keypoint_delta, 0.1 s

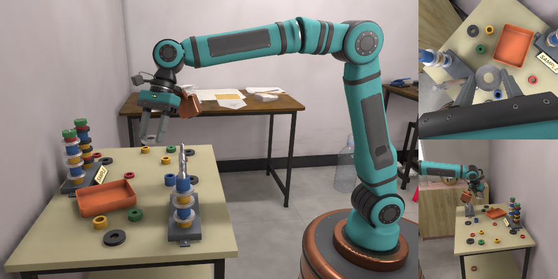R -163 298 822, -23 90 -37, -86 -1 50, 50. Camera 489, 0 35 94, 100 1 0

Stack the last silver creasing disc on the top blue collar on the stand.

R535478443492498504508499494
